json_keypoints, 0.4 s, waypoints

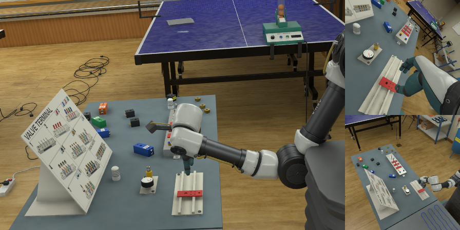R 459 -324 103, 1 -1 -100, -1 -100 1, 44, tips 15 18 124, 24 76 125, 6 76 126, -10 40 66, -21 39 60. Base. Camera 365 1018 795, 9 -93 -36, -99 -6 -9
{"arm": {"points": [457.5, -322.5, 223.4, 459.4, -291.9, 103.1, 458.6, -355.7, 103.8], "thumb": [14.8, 17.5, 124.3], "index": [23.9, 76.2, 125.0], "middle": [6.3, 76.3, 125.7], "ring": [-9.5, 40.0, 65.9], "little": [-21.0, 38.8, 59.8]}, "base": [0.0, 0.0, 0.000]}

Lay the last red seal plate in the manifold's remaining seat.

{"arm": {"points": [458.0, -316.9, 180.5, 459.7, -285.0, 60.4, 459.0, -349.2, 60.5], "thumb": [14.9, 18.3, 124.3], "ring": [-9.6, 39.9, 65.9], "little": [-20.7, 38.8, 59.8]}, "base": [0.1, -0.1, 0.000]}
